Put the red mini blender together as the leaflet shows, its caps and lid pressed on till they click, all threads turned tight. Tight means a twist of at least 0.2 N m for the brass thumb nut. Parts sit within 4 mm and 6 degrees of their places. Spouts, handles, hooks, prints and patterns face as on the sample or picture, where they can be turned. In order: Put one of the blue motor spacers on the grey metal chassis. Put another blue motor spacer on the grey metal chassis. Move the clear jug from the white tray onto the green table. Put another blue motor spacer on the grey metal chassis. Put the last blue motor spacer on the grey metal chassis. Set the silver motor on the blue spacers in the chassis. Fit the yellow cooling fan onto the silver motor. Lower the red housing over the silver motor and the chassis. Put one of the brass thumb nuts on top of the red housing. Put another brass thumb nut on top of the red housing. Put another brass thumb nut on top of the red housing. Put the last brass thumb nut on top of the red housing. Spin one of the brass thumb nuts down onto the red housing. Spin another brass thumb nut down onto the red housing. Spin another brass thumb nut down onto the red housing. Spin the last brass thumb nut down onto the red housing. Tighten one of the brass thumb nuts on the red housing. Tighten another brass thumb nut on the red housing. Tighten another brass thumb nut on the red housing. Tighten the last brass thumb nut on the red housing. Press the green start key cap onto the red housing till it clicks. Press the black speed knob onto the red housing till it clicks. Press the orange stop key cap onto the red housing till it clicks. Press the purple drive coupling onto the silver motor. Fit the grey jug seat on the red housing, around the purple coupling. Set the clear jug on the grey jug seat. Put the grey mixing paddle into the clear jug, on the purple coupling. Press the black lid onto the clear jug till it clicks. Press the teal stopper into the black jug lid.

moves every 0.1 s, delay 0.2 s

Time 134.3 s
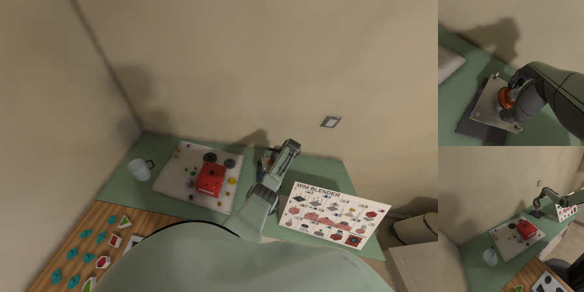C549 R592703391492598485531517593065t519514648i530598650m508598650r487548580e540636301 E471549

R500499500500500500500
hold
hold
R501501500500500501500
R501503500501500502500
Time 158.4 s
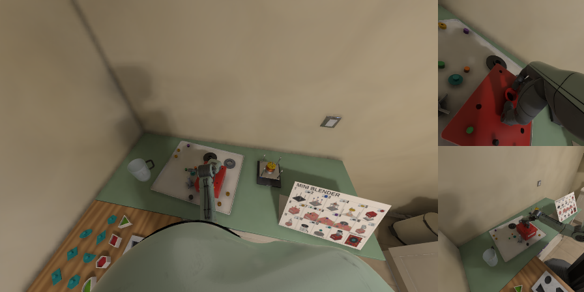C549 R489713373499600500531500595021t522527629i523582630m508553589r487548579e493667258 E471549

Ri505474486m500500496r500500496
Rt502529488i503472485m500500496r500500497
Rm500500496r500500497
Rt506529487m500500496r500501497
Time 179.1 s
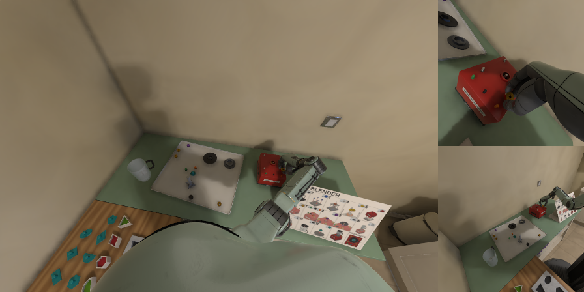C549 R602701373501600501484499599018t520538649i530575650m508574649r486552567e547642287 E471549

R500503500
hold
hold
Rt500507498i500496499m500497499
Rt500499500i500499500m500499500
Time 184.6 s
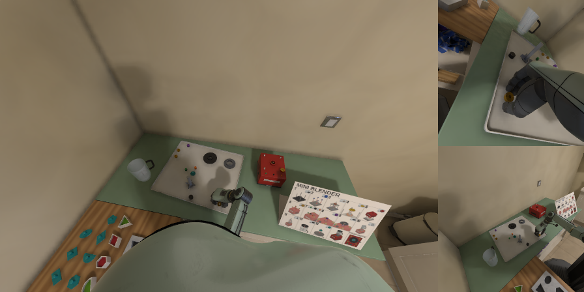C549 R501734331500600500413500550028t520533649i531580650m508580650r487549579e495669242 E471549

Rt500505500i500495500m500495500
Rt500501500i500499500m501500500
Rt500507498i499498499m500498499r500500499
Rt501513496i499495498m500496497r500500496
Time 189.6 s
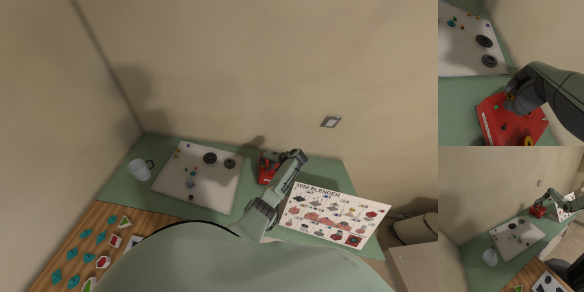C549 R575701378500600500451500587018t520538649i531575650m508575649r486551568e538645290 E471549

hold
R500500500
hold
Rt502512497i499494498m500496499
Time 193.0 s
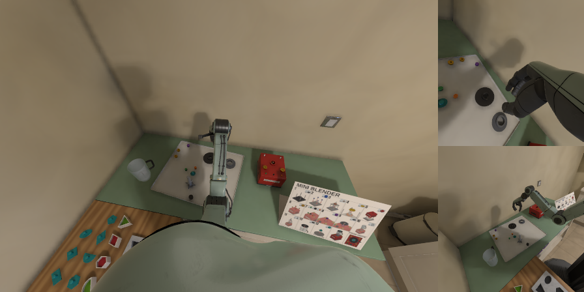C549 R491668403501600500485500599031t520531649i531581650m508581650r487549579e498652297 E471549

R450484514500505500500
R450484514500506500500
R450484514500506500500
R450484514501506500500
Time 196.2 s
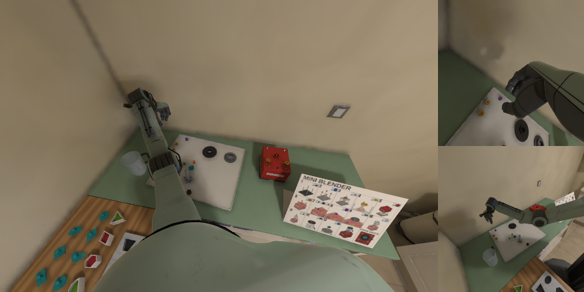C549 R414645424501600500516500599031t520531649i531581650m508581650r487549579e452613321 E471549

R500519500e500520500
R500521499e500521500
R500520500e500520500
R500519500e500520500
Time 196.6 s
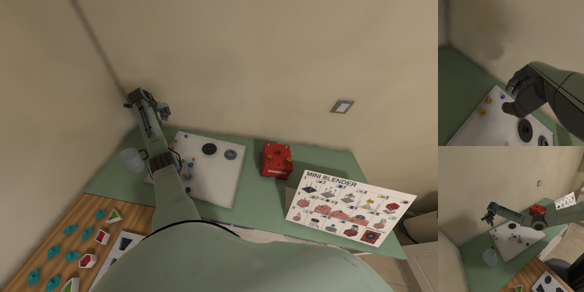C549 R414645424501600500516500599031t520531649i531581650m508581650r487549579e452613321 E471549

R500518500e500520500
R500521500e500520500
R500520500e500520500
R500519500e500520500
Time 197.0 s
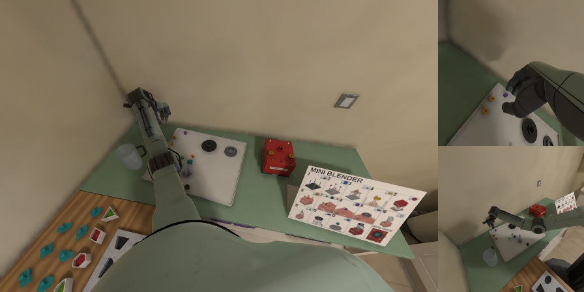C549 R414645424501600500516500599031t520531649i531581650m508581650r487549579e452613321 E471549

R500520500e500521500
R500522500e500521500
R500521500e500521500
R500520500e500521500
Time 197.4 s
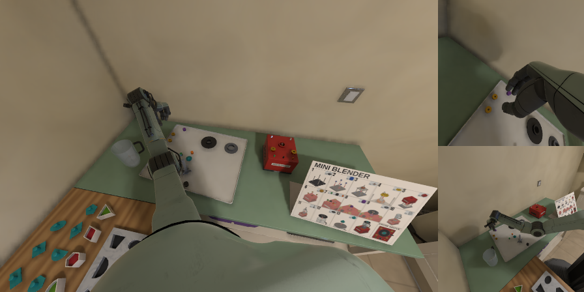C549 R414645425501600500516500599031t520531649i531581650m508581650r487549579e452613321 E471549

R500520499e500521500
R500521499e500520500
R500519500e500519500
R500520500e500519500
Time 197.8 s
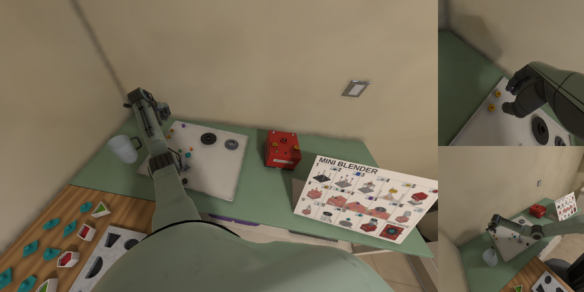C549 R414645424501600500516500599031t520531649i531581650m508581650r487549579e452613321 E471549

R500518500e500518500
R500517500e500518500
R500517500e500519501
R500520500e500521500
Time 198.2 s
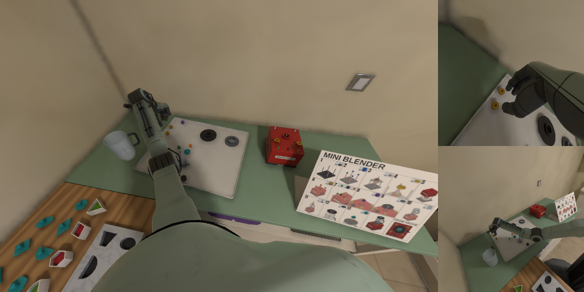C549 R414646424501600500516500599031t520531649i531581650m508581650r487549579e452613321 E471549

R500521500e500521500
R500520500e500520500
R500518500e500519500
R500514500e500518501
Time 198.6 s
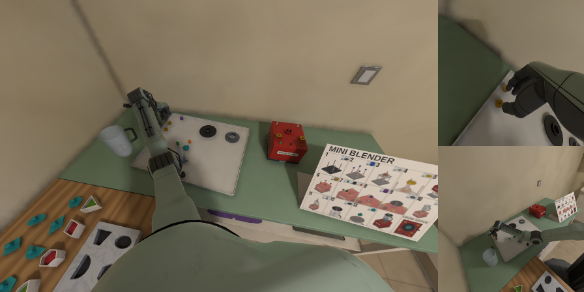C549 R414645424501600500516500599031t520531649i531581650m508581650r487549579e452613321 E471549

R500510500e500514501
R500506500e500508500
R500503500
hold
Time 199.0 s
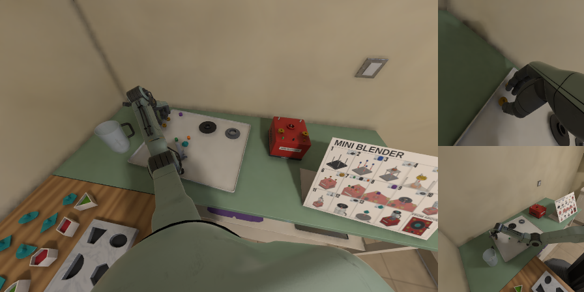C549 R414643424501600500516500599031t520531649i531581650m508581650r487549579e452613322 E471549

hold
hold
R501508499500501501500
R502514498
R501516498
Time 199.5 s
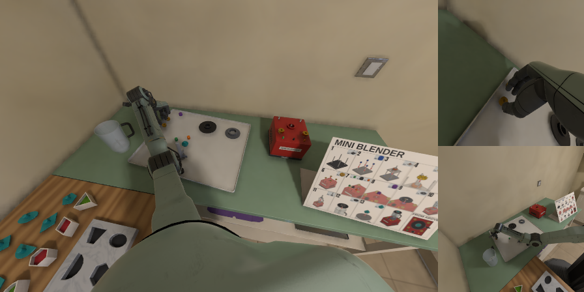C549 R414644425500600500517500599031t520531649i531581650m508581650r487549579e452613322 E471549

R500513500
R500512500
R500510500
R500506500
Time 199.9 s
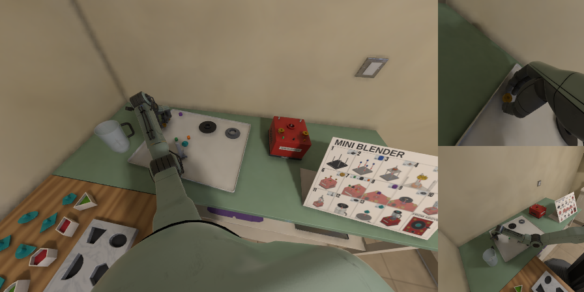C549 R414650424500600500517500599031t520531649i531581650m508581650r487549579e453616320 E471549

hold
hold
Rt500504500i499496500m500497500
Rt500506500i499494500m500495500
Rm500495500
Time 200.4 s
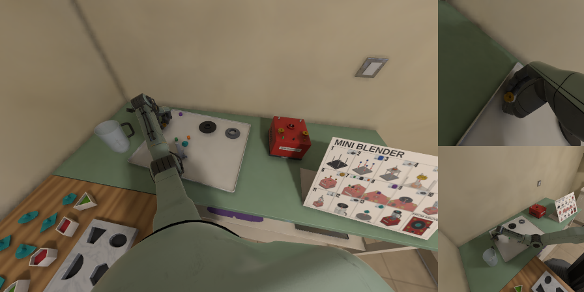C549 R414652424500600500517500599030t520531649i531580650m508580650r487549579e453617320 E471549

Rt500506500i500494500m500495500
Rt500506500i500495500m500495500
Rt500504498i500499499m500499499
Rt501510497i499497498m499497498r500500498
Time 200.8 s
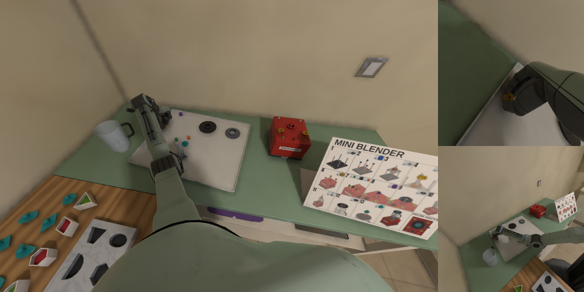C549 R414652424500600500517500599020t520535649i531574650m508575650r487549579e453617320 E471549

Rt501515495i499495498m499494497r500500496
Rt501516495i499493498
Rt501515496m500493497r500500497
R500498500r500500497
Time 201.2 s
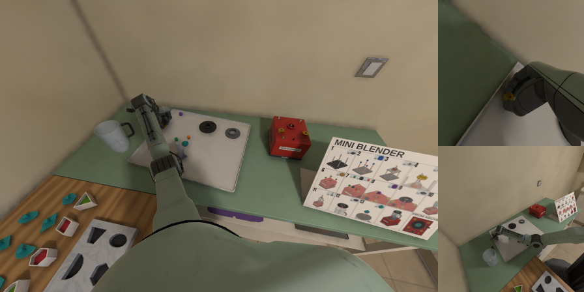C549 R414652424500600500517500599018t520538648i530574650m508575650r487549576e453617320 E471549

R500492500r500500497
R500485500r500501497
R500481500i499493498r500501497
R500484500
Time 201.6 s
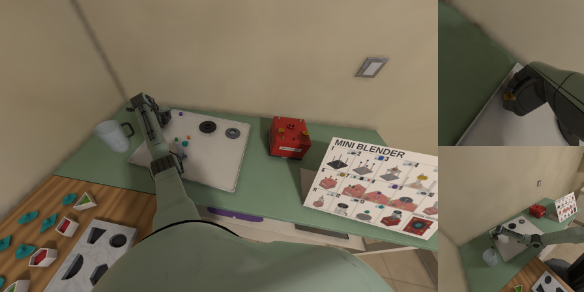C549 R414650424500600500517500599017t520538648i531574650m508575649r487549573e453617320 E471549

R500492500499500500500r500501497
hold
hold
R508491499r500501499
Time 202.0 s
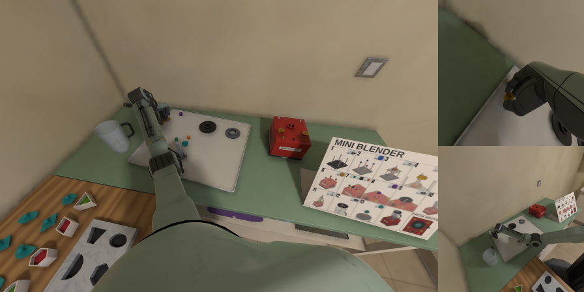C549 R414645424500600500517500598017t520538648i531574650m508575649r487550569e452614321 E471549

R517483498500501500500
R533484496500502500500
R547489494500502500500
R552492493500503500500
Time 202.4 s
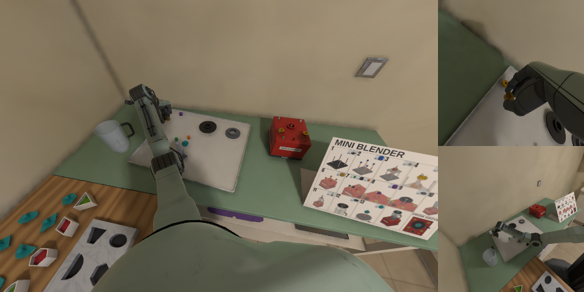C549 R419640423500600500518500598017t520538648i531574650m508575649r486551568e454615322 E471549

R553492493500503500500
R553491493499503499500
R554491493499503499500
R554492494499503500500
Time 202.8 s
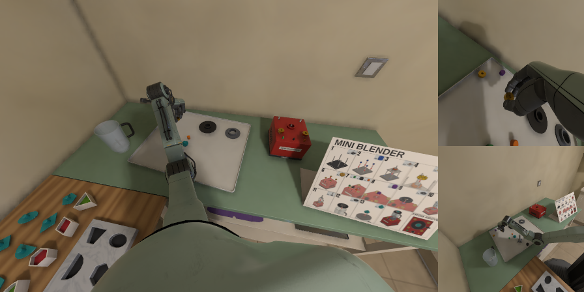C549 R442636420499600501522499598017t519538648i531574650m508575649r486551568e464623321 E471549

R553492494499503500500
R553491493500503499500
R553491493500503499500
R552491493499503500500
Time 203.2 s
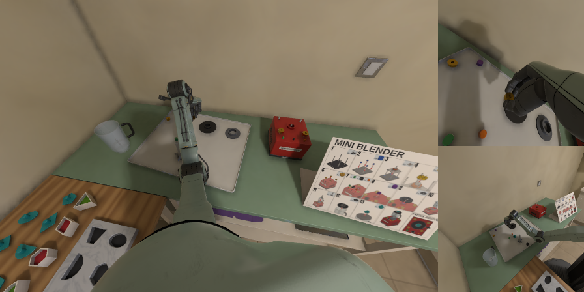C549 R465632418499600500527500596017t519538648i531574650m508575649r486551568e475628321 E471549

R552491494499503500500
R552491494500503500500
R553491493500503499500
R552491493500503499500
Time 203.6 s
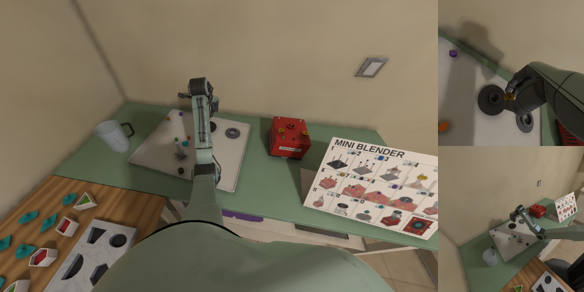C549 R489628415499600500531500595017t519538648i531574650m508575649r486551568e487630322 E471549

R552491494500503500500
R552491494500503500500
R553491493499503500500
R552490493499503500500
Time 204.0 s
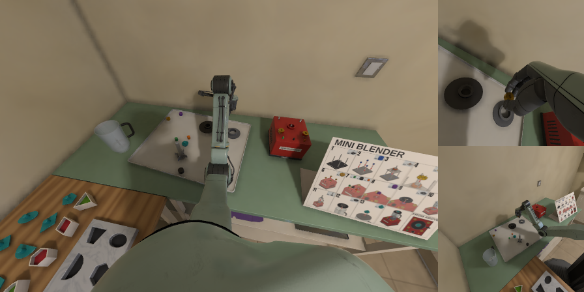C549 R512624412499600501535500594017t519538648i531574650m508575649r486551568e500629322 E471549

R552490493500503499500
R552491493500503499500
R553491493500503500500
R552491493501503500500
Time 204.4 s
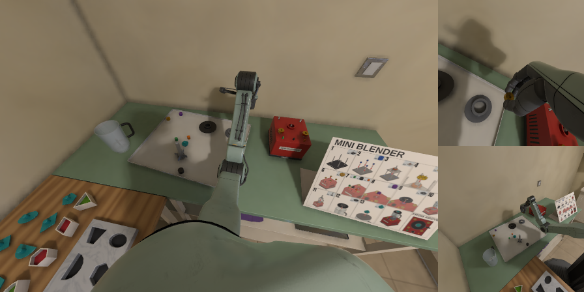C549 R535620409500600500539500592017t519538648i531574650m508575649r486551568e513626322 E471549

R552491493501503499500
R552491494500503499500
R552490494500503500500
R552491493500503500500
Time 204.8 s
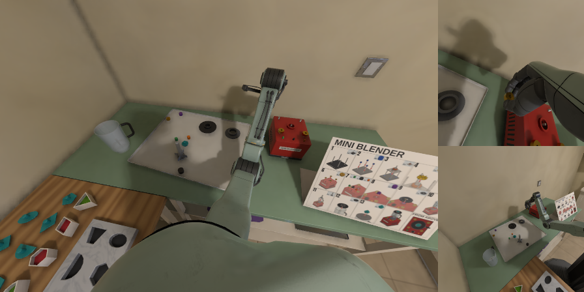C549 R558617406500600501543500590017t519538648i531574650m508575649r486551568e526622321 E471549

R552490493501503499500
R552490493501503499500
R552491493500503500500
R552491493500503500500t502514496i498492497
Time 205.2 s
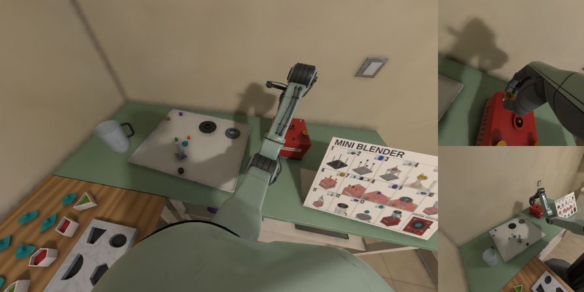C549 R582613403500600500547500588017t519538648i531574650m508575649r486551568e539615320 E471549

R549492493501503499500
R535500495
R520508497501501499500
R508508499
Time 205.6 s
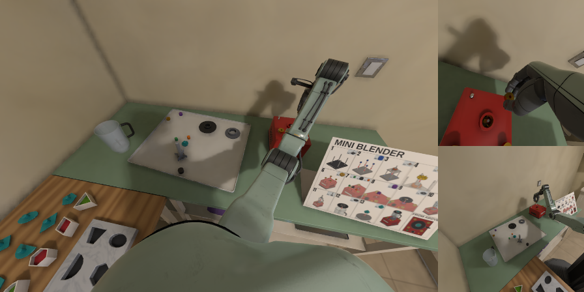C549 R604609400499600500550500586017t520538648i530574649m508575649r486551568e551605318 E471549

hold
R499500501
hold
R500501500
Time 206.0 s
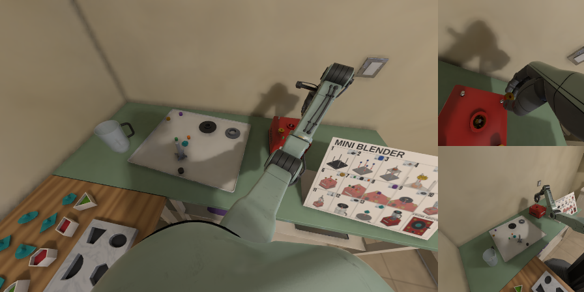C549 R607612400500600501551499586017t520538648i530574649m508575649r486551568e553605316 E471549

R500506500
R500511500
R500512500
R500511500
